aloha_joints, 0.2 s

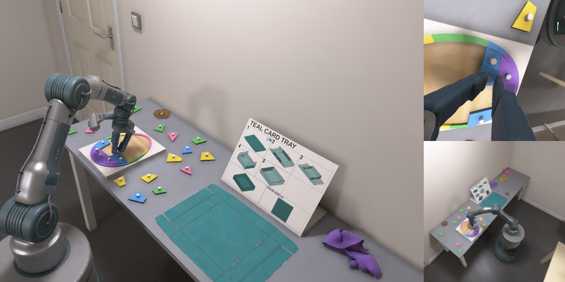R joints -6 37 89 10 67 -60, 570 94 812, -25 14 -96, -83 47 29, 15. Torso joints 21. Base. Camera -430 -756 1768, 76 29 -57, 39 -92 5
[-0.097, 0.653, 1.562, 0.180, 1.167, -1.047, 0.16, 0.021, 0.000, 0.000, 0.000]

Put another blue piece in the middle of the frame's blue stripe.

[-0.063, 0.656, 1.522, 0.194, 1.193, -0.979, 0.18, 0.021, 0.000, 0.000, 0.000]
